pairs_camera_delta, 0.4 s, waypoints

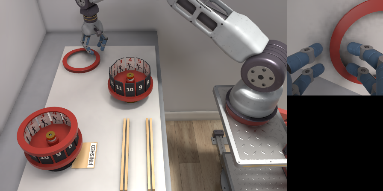R -230 -227 1252, 0 70 72, -84 39 -38, 36, tips 18 -26 146, 18 26 146, -18 26 147, -18 -26 146. Base. Camera 807, 0 -70 -72

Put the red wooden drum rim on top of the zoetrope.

position x=-1 y=+21 z=+20 rotation rx=+0.2 ry=-0.1 rz=+0.1 grip=+1 thumb thumb_x=+0 thumb_y=-1 thumb_z=+1 index index_x=+0 index_y=+1 index_z=+0 middle middle_x=+0 middle_y=+0 middle_z=+0 ring ring_x=+0 ring_y=+0 ring_z=+0 | base forward=+0 left=+0 turn_left=+0.0
